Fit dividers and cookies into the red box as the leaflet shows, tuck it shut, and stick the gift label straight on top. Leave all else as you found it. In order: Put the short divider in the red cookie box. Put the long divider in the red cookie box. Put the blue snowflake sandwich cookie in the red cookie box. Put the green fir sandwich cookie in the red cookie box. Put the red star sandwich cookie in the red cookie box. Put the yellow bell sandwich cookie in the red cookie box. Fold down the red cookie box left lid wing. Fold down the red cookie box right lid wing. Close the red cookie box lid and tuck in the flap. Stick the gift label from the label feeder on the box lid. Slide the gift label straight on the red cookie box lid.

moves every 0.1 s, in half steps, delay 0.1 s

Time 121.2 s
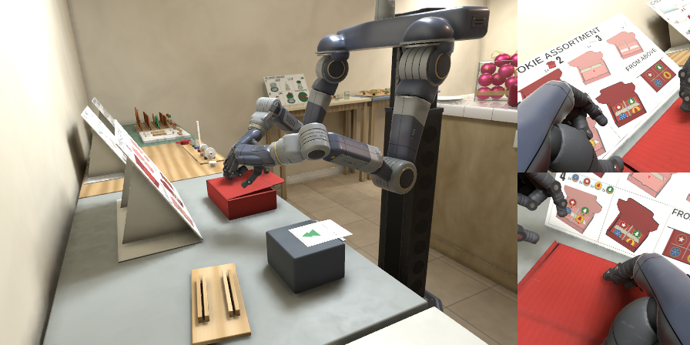C517 R486576502511591461408495462096t516490623i521602625m504606626r488607622l472604602e540575586 L478569466450582527583554486024t515481624i515425625m506457574r490460566l478461559e587576476

L474496503477528495500
Rt499502501 L474496503477526495500
Rt499502501 L476498503475526495500
L476498505475528495500
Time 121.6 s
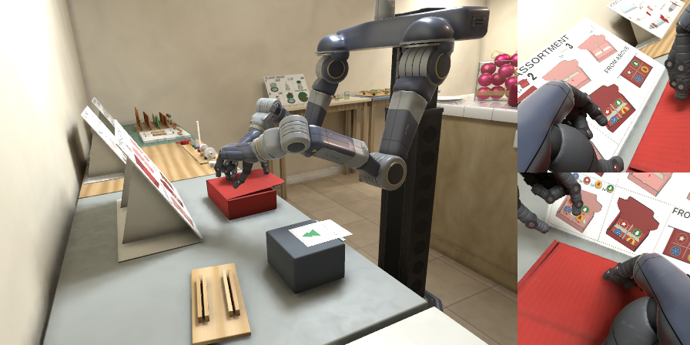C517 R486577501511591461408495462096t516491623i521602625m504606626r488607622l472604602e540576587 L472569467459589522579546460024t515481624i515425625m506457574r490460566l478461559e577570469

L477500507477528493500
Rt499501500 L479504511477526493500
L483510512477526495500
L486512514477528495500
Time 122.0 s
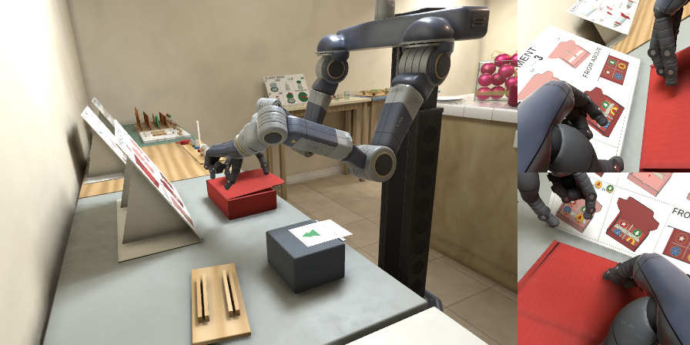C517 R486577501511591461408495462096t516491623i521602625m504606626r488607622l472604602e540576587 L467570468467594513570533437024t515481624i515425625m506457574r490460566l478461559e568563463

L484512516477528495500
Rt498501500 L484512516475526495500
L486512514475526495500
L486512516477528495500
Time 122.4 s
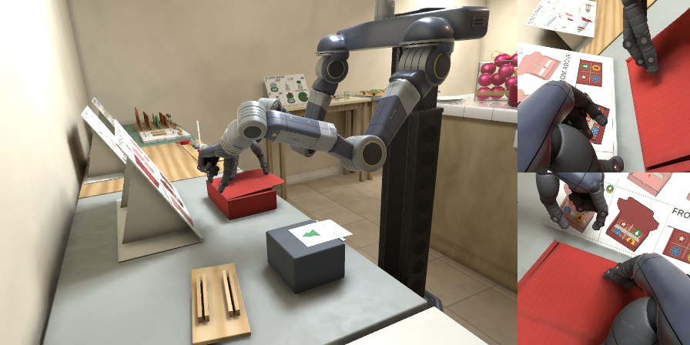C517 R486577501511591461408495462096t516492623i521602625m504606626r488607622l472604602e540576587 L464573471473596502556517419024t515481624i515425625m506457574r490460566l478461559e560555461

L486514516479526495500
L490522513481520496500
L495528509486514498500
L499534506492508499500
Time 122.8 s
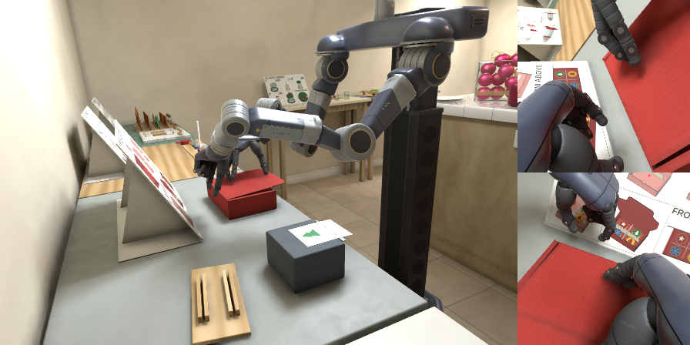C517 R486577502511591461408495462096t515492623i521602625m504606626r488607622l472604602e540576587 L461578473476597492541502409024t515481624i515425625m506457574r490460566l478461559e554548462

Rt499500500 L503540504
L508536503500502500500
L510524503
L508512503
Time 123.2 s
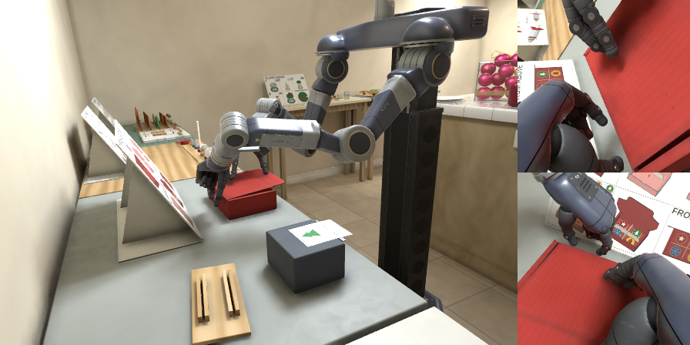C517 R486577502511591461408495462096t515492623i521602625m504606626r488607622l472604602e540576587 L462586474476597491538500407024t515481624i515425625m506457574r490460566l478461559e555550463

L506504503
hold
L504498501
Rt500501500
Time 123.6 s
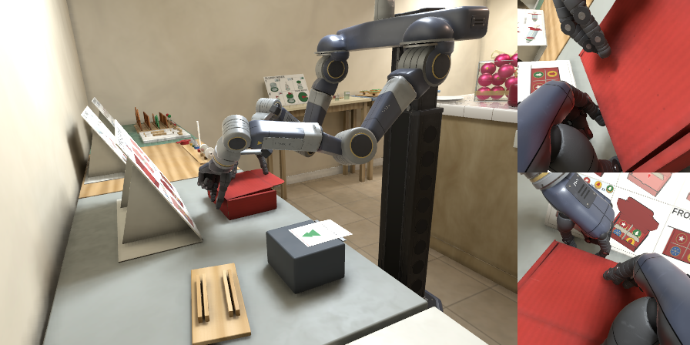C517 R486577502511591461408495462096t515492623i521602625m504606626r488607622l472604602e540576587 L462587474476597490538500407024t515481624i515425625m506457574r490460566l478461559e555551463

hold
hold
hold
hold
hold
hold
hold
hold
hold
hold
Rt500499500
hold
hold
hold
Rt500501500
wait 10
R502502502
R504506501498500502500
R506512503497498506500t499500500
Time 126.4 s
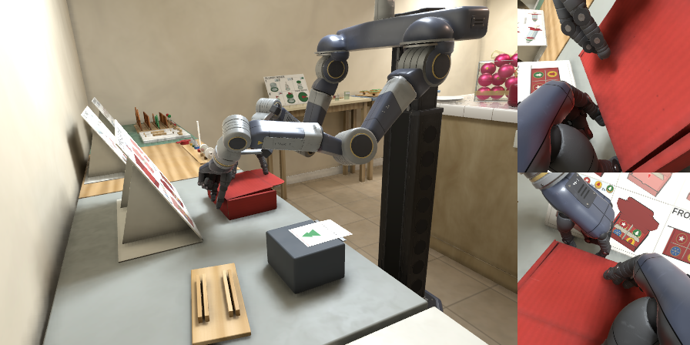C517 R486577502511591460408495462096t516492623i521603625m504606626r488607622l472604602e541576587 L463587474476597490538500407024t515481624i515425625m506457574r490460566l478461559e556551463

R509516505497498508500
R508518503496498513500
R508520503492498517500
R506524501491498521500
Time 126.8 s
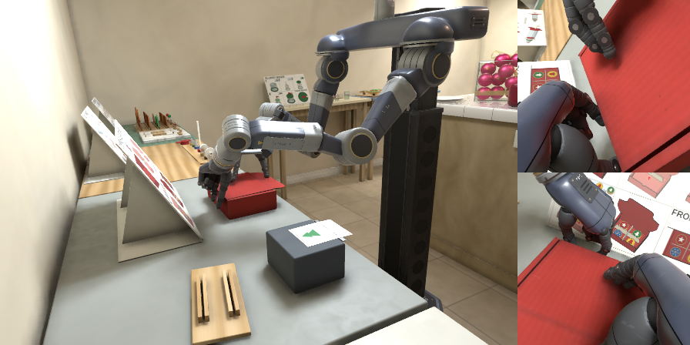C517 R486579502504590457409486461096t517492624i521603625m504606626r488607622l472604602e550579589 L463587474476597490538500407024t515481624i515425625m506457574r490460566l478461559e556551463

R506526499489498526500
R508524501489500526500t496500499r499499500
R510522503491502523500t495501499
R512524502491500523500t494501500
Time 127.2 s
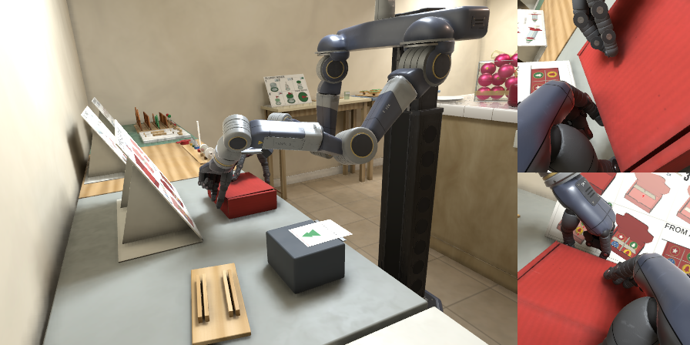C517 R487582503490586450413468462096t519491623i521604625m504606626r488608621l472604602e566581590 L463587474476597490538500407024t515481624i515425625m506457574r490460566l478461559e556551463

R510522503489500526500t493501500r500498501
R506522503490500528500t492502500r500497501
R502522500489500526500t491503500r500497501
R498522498493502521500t490503500
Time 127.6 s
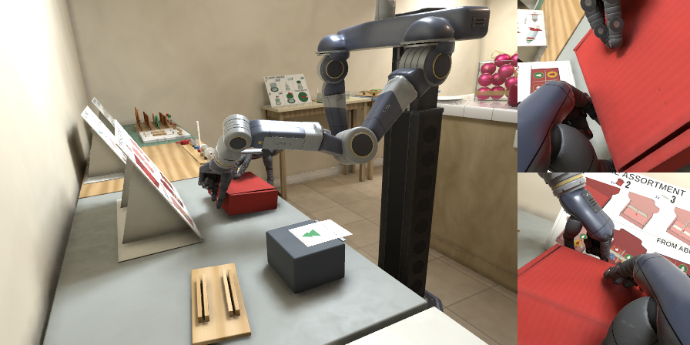C517 R489583503475579444421450465096t520491622i521604625m504607626r488608621l472604602e580580589 L463586474476597490538500407024t515481624i515425625m506457574r490460566l478461559e555551463

R496522497496502515500t489502500r500496501
Rt488502500 Li499500500
R494520497
Rt487502500
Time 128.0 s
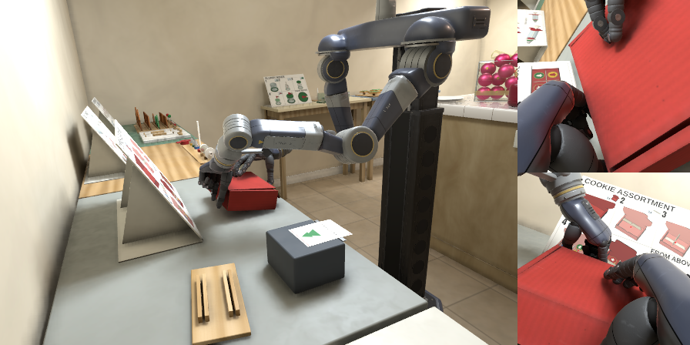C517 R489583503470575442424444467096t520491622i521604625m504606626r488608621l472604602e582579589 L463586474476597491538500407025t515481624i515425625m506457574r490460566l478461559e555551463

Rt486503500 Li500501500
Rt485503500r499496501
R494520497
Rt484503499
Rr500496501
Rt484504499 Li501501501
hold
Rt484503499r500495502
Rt483504499
hold
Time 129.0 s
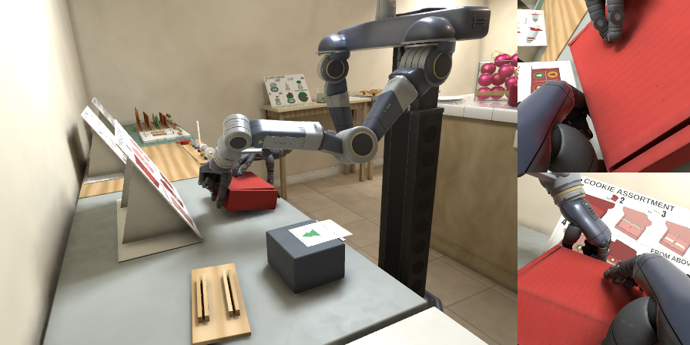C517 R489583503470575441424444468096t517491623i521604625m504606626r487608622l472604602e583579589 L463586474476597491538500408024t515481624i515426626m507457574r490460566l478461559e555551463

Rt483504499 Li500501499
Rt484504499
Rr500494501
Rt485504499
Rr501494501
Rt488505499 Li500499500
Rt491504500
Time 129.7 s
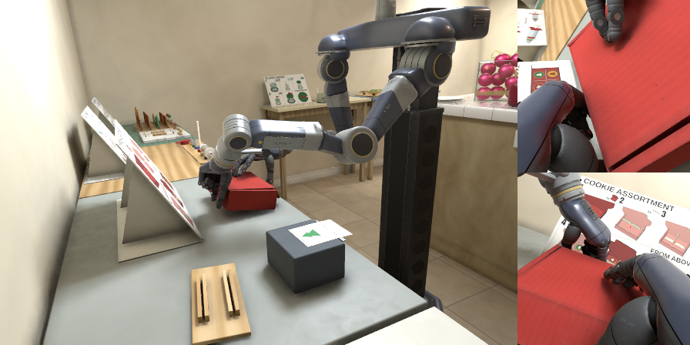C517 R489583503469575441424444468096t515489623i521604625m504606626r487607621l472604602e583579589 L463586474476597491538500408024t515481624i515427625m507457574r490460566l478461559e555551463

Rr500494502
Rt494504500
hold
R494518497502498498500t496503500
R496516497505498493500r499493502
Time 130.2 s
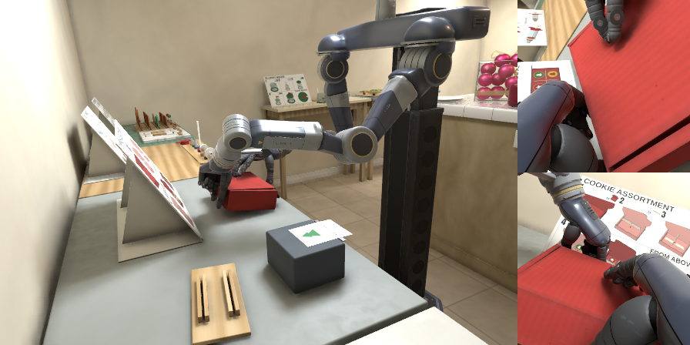C517 R489583503470576442424444467096t518489623i521604625m504607626r488607621l472604602e582580589 L463587474476597491538500408024t515481624i515426625m507457574r490460566l478461559e555551463

R496516499507498489500t497503500
R500516500508498485500t494504500 Li501499501
R504514501507498489500t494503500m500499499
R508514503503498494500r498491502
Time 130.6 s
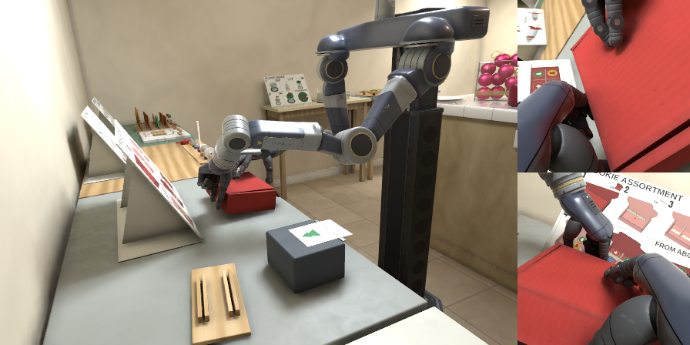C517 R488584503477580445420452464096t518491623i521604625m504608625r488609621l472604602e578580589 L462587474476597491538500408025t515481624i515425626m507457574r490460566l478461559e555551463

R508514503m500497500
R506512503t497501500
Rt498502501m500500501r499494502
Li500501499
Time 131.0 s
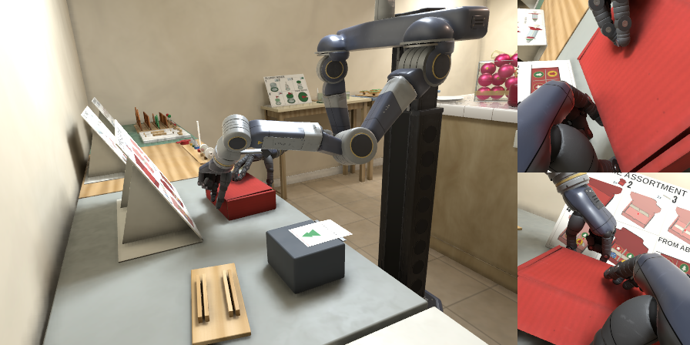C517 R490585504478581445420453463096t514490622i521604625m504605625r487606622l472604602e579580589 L463587474476597490538500408025t515481624i515425626m507457574r490460566l478461559e555551463

Rt499503500
Rt502502500r500494502
Rt499503500
R500506500500500500500r500495501
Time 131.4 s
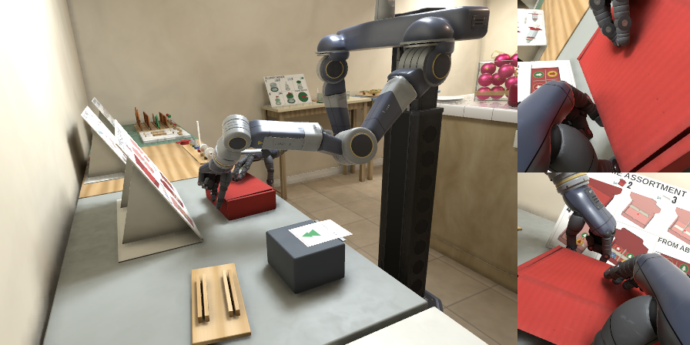C517 R490585504478581445420453463096t515490622i521604625m504606626r487606622l472604602e579580589 L463587474476597490538500408024t515481624i515426625m507457574r490460566l478461559e555551463

R500506500499500504500t498503501
R498506498495500509500t499503501
R496506497493500509500t500503501
R494504497495500509500t503503501r500497501 Li500499500
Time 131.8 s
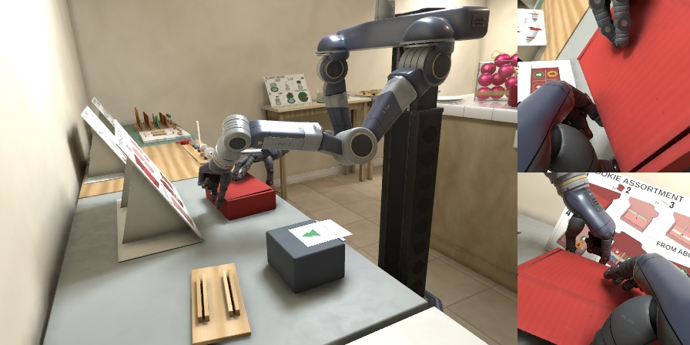C517 R489585503473578443423447464096t515489622i521604625m504606626r487604622l472604602e581580589 L463587474476597490538500408024t515481624i515426625m507457574r490460566l478461559e556551463

R494502497495500509500t498504501r500498501
R494502497497500506500r499500500 L502500500500500500500i500499501
R496500499499500504500t501504501r500501500
Rt498505501r500502499
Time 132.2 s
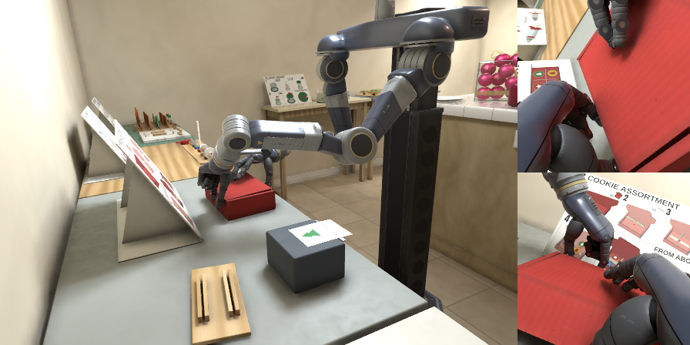C517 R488586503470575441426443465096t515488621i521604625m504606626r487603623l472604602e582580589 L462587474476597490538500408025t515481624i514425626m507457574r490460566l478461559e555551463

Rt499504501r500503499 Li501500500
Rt499504502r500503499
Rt498505501
R498498500498500502500t502504502
R496498499497500504500t497505501
R494496499497500506500t498504501 Li501501500
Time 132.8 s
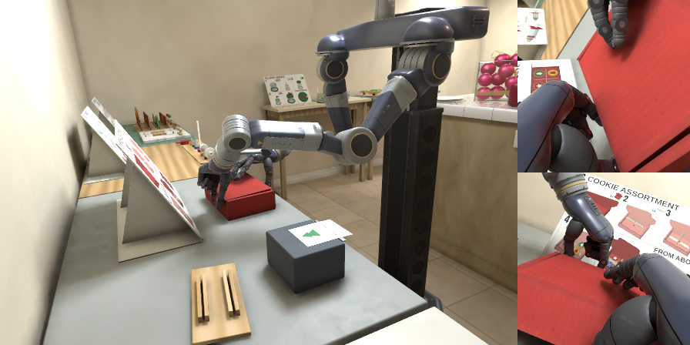C517 R488586503470575441426442465096t516487622i521604625m504606626r487606622l472604602e582579589 L462587474476597490539500408025t515481624i515425626m507457574r490460566l478461559e555551463

R491494495495500509500t501505501
R487490494495500509500t498506501
R483486492498500502500t499506502
R483482492501500496500t500507503
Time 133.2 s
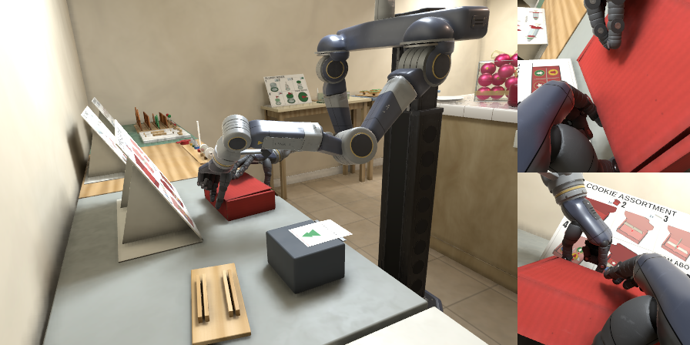C517 R486585502467572439429439466096t515485620i521604625m504606626r487606622l472604602e581580590 L462587474476597490539500408024t515481624i515426626m507457574r490460566l478461559e555551463

R483478492507500489500t499508502
R483472494510500481500 L505500505
R483468494511500474500t502506502 Li502499499
R483468494512500472500t498506502e393496502
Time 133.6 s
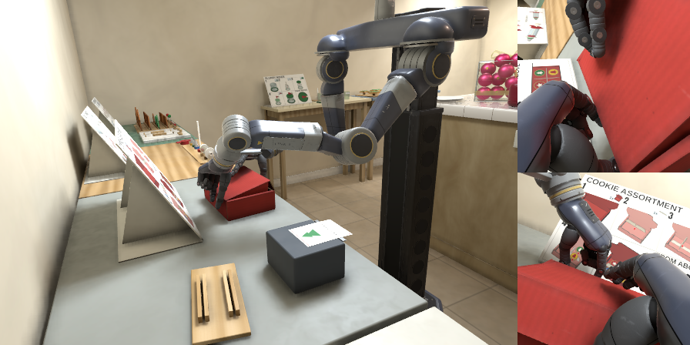C517 R483581500474578443423447464096t514487621i521604625m504606626r487607622l472604602e571581589 L462587474476597490539500408024t515481624i515426626m507457574r490460566l478461559e555551463

R481470492513500474500t499506502e391488502
R477474493510502481500
R476480489503500496500t503505502 Li501498501
R474486489497500508500t499505501
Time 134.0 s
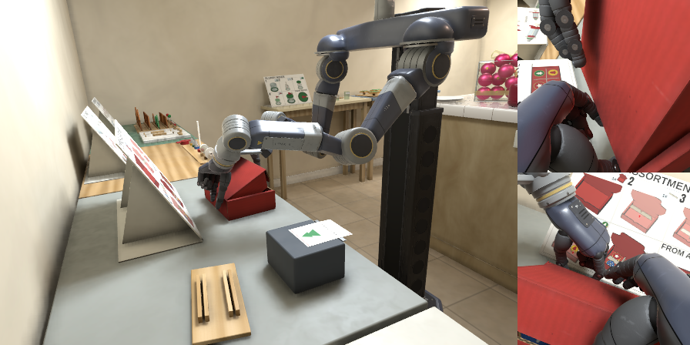C517 R479576499489586450415466460096t514487621i521604625m504606626r487607622l472604602e551579589 L462587474476597490539500408024t515481624i516427624m507457574r490460566l478461559e555551463

R478490489492500515500t499505501 Li500498501
R483492490490500517500t502505501
R489496495494500513500t499505502
R494496497497502508500t500505502
